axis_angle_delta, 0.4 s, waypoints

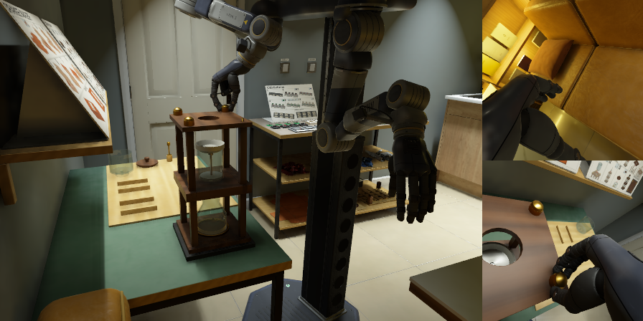R 360 -8 382, 0 0 -100, 58 -81 0, 17, tips 15 30 124, 25 62 125, 6 62 125, -10 43 56, -22 42 51. L 224 482 237, 0 0 -100, -70 -72 0, 96, tips 15 12 123, 21 -106 124, 4 -106 125, -13 -107 122, -28 -104 102. Base. Camera 853 857 547, -51 -80 -32, -85 53 0

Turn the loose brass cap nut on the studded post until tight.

right position: -0.1 0.0 0.1; rotation: -0.08 0.04 1.00 1.2; gripper: 0.4; thumb: 0.0 0.0 0.0; index: 0.0 0.0 0.0; ring: 0.0 -0.1 0.0; little: 0.1 -0.1 0.0
left position: 0.0 0.0 0.0; rotation: -0.37 0.63 -0.68 0.4
base: 0.0 0.1 0.0
